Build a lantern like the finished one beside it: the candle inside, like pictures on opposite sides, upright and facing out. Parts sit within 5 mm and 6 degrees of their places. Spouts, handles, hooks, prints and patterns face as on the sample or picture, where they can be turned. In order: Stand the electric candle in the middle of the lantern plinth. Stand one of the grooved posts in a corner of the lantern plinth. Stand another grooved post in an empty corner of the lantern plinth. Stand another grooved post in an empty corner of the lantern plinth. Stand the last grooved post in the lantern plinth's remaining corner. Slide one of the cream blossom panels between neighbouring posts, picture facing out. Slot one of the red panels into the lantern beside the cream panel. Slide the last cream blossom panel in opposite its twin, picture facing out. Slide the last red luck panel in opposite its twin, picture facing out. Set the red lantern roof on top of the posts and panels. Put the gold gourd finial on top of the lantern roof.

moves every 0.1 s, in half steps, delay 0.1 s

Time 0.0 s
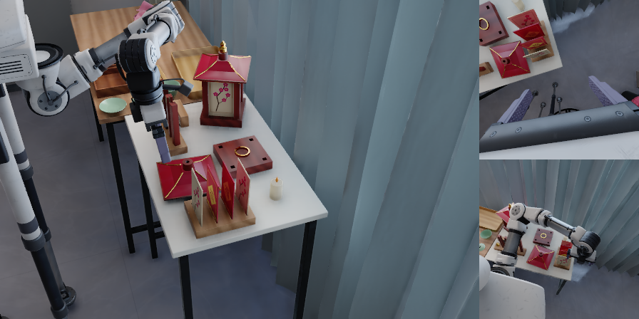C540 R457693485513599500527496404110e450656573

hold
B500500504
B500499516
B500497531
B500496545
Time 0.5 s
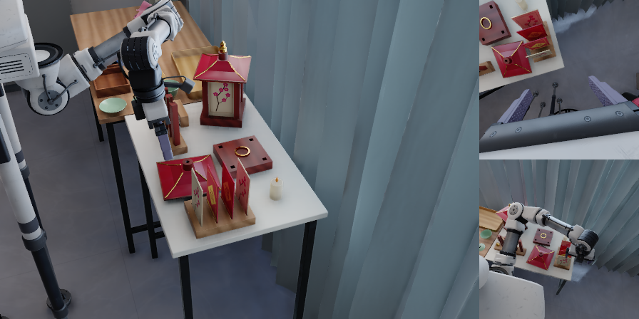C540 R457693488513599500529496404110e449656576

B500495556
B500494564
B499494568
B499494567
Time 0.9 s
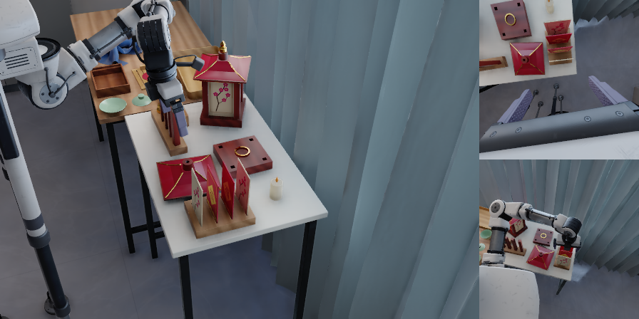C540 R462693512513599502546496411110e440656594

B500494563
B500495556
B500496545
B500497531
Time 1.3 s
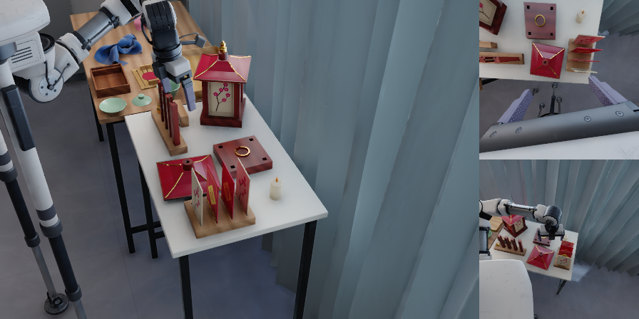C540 R462693537513599505562496421110e424656614

B500499516
hold
hold
hold
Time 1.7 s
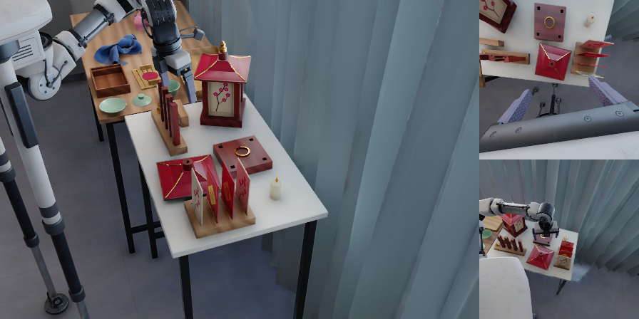C540 R461693543512599505565496424110e418656620

hold
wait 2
R504500499499500498500
R511502496499498496500
R522502491497498493500
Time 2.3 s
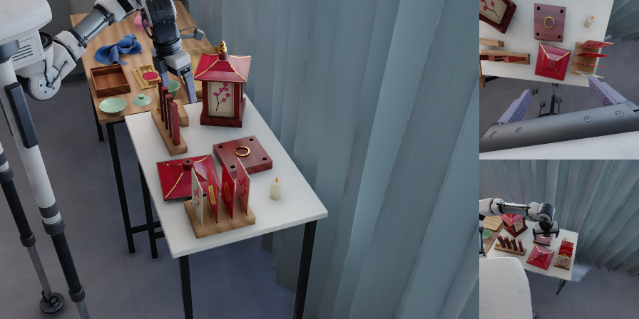C540 R462693542513599505565496424110e418656620

R534504489493496488500e502502499
R544504485491496482500
R555502483491496478500e503500497
R567500478490496474500e504498494
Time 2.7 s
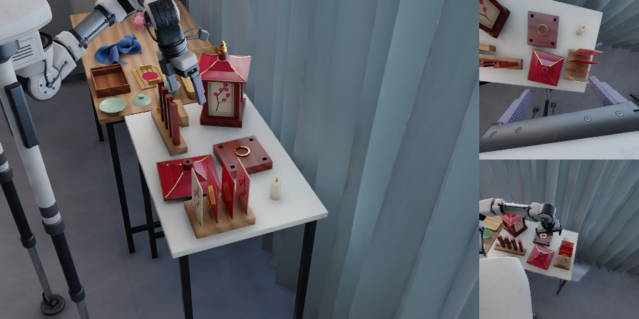C540 R469694540522598501566486426110e419657619

R576496475487496471500e505500496
R584490474484496465500e507504495
R592486473485498461500e507504495
R598480470486502458500e508504493
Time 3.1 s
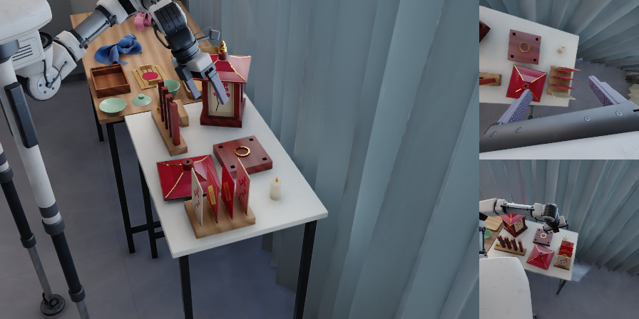C540 R485693535542590494563466430110e421657618

R599472468486504454500e508502493
R598462464486508452500e509504495
R592456462487514449500e510504492
R586452456489518449500e510508494
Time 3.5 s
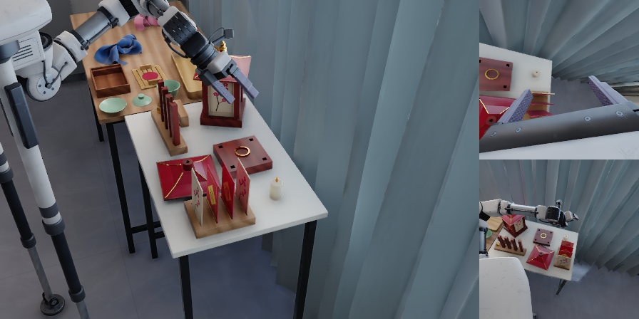C540 R506688528569571484546441434110e423658616

R575448451492524445500e510506492
R560448444494530446500e510506492
R543452438499534449500e512506491
R527460432504540449500e513510490
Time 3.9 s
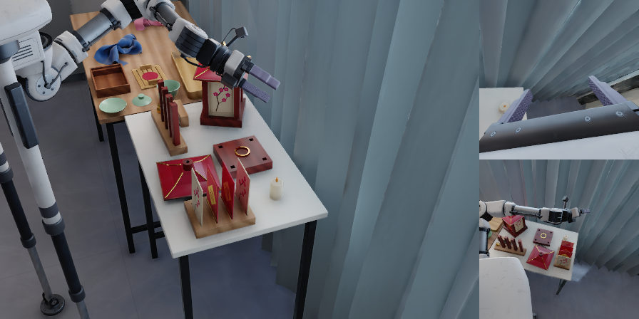C540 R523677518586539467508426433110e425659614

R508474426509546451500e512508491
R487494423516552457500e511506489
R469516422523556461500e513508489
R457540429527556466500e513512490
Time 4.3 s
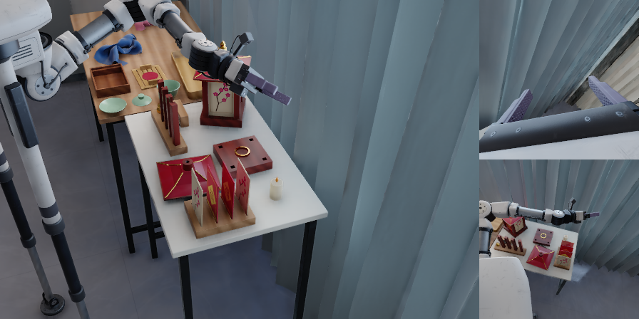C540 R525672502579513440460436434110e428659612

R450556442529554476500e512512491
R454550460522548489500e509512495
R465534477513538506500e510514494
R472536483514530518500e512512491
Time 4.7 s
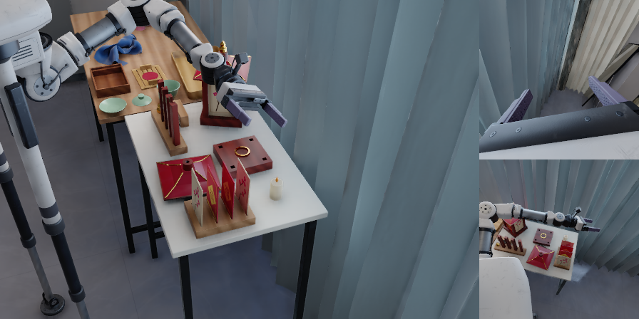C540 R516681489552515416426458447110e430662610

R475550486521526526500e517510483
R483562494528518532500e519510478
R492572507535508534500e518508476
R501578523539500534500e517506476
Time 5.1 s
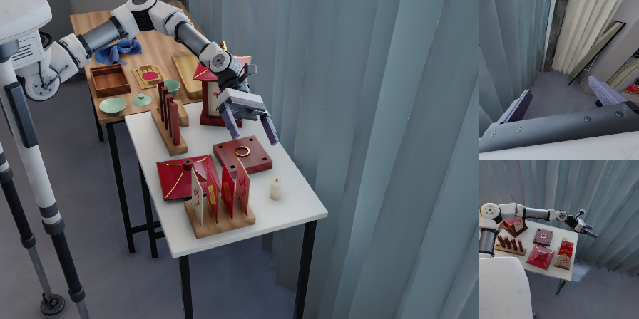C540 R511690486532531411424452456110e434665607

R510578537541490533500e517504476
R521576548544482530500e515506477
R529570557544474526500e514502475
R533560569543468522500e513504478
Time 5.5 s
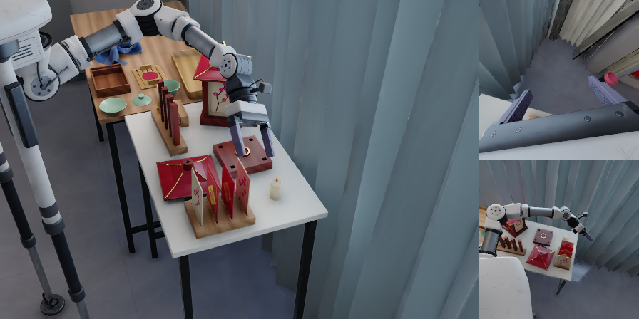C540 R512709494522566428441450437110e437666602

R537550572541464516500e512506480
R538540575537460513500e512504480
R537530573535458508500e510502481
R535522572532458505500e507502484
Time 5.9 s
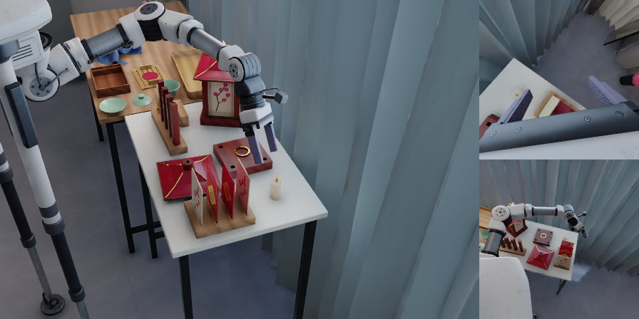C540 R520720509527587458467467411110e440668597

R532514567529460502500e507504484
R528508562525462499500e508506486
R524502557521466498500e506500487
R521498548518470497500e504498488
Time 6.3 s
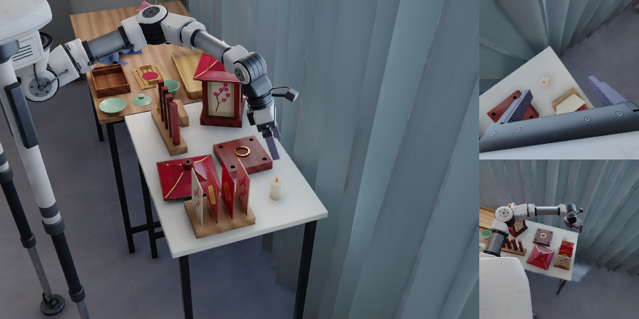C540 R527724524533593487497487401110e442669594

R518496540516474496500e505502490
R512498532511480496500e504504494
R509498524507486497500e501502497
R506498515506492498500e499500498
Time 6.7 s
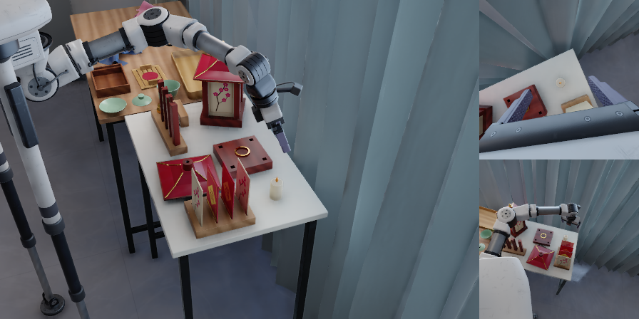C540 R531723533536593504516498401110e443669592

R502498506502496499500
hold
hold
R499502498500500500460
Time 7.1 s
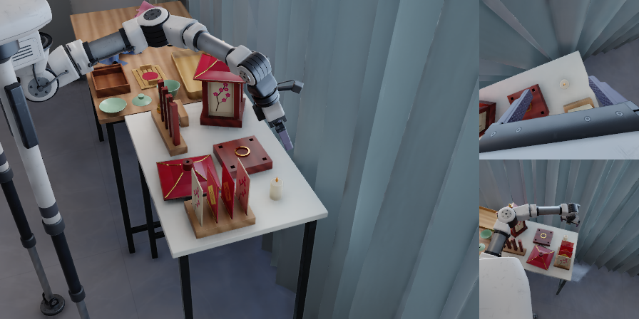C540 R532723536537593508521500402110e443669592

R500514500500500500460
R500528500500500500460
R502552499500500500460
R503572497500500500472
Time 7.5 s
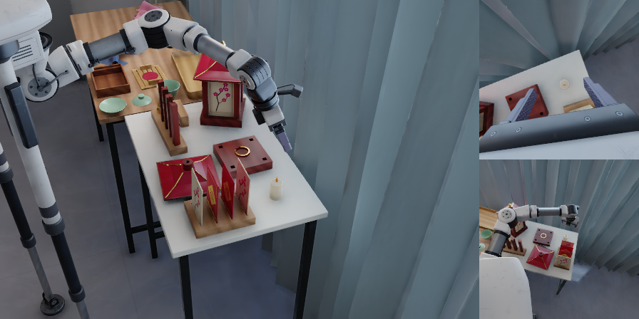C540 R532727535537593508521500402084e443670592

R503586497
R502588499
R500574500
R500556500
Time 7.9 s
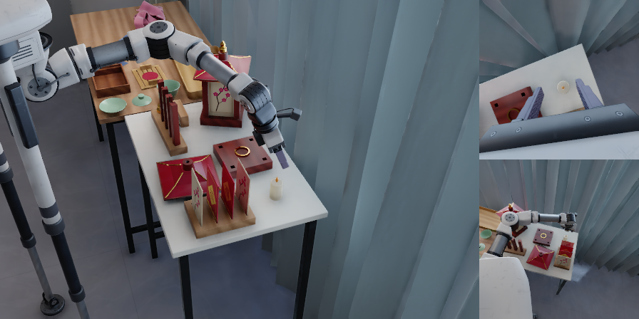C540 R532745535536593508521500402063e445679592

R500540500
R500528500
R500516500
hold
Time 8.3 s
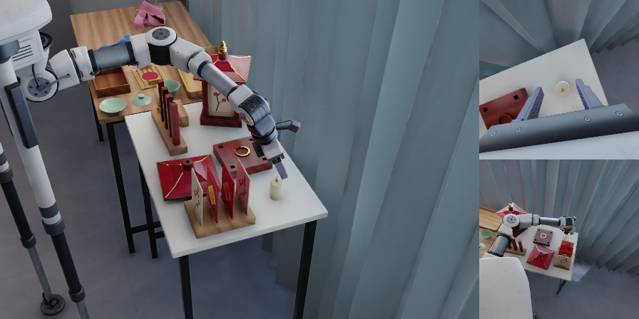C540 R532754535537593508521500402063e446684592

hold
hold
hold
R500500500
